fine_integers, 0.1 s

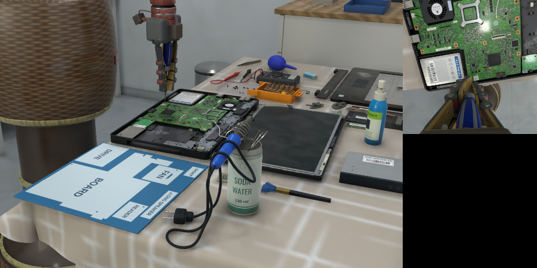R 350 -166 65, 0 0 -100, -51 -86 0, 11. Base. Camera 416 -1443 457, 2 92 -39, 100 -2 1
35016,-16638,6471,-30263,8374,44,1059,0,0,0

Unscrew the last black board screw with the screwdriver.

34896,-16718,6407,-27131,15801,56,137,5,-13,0
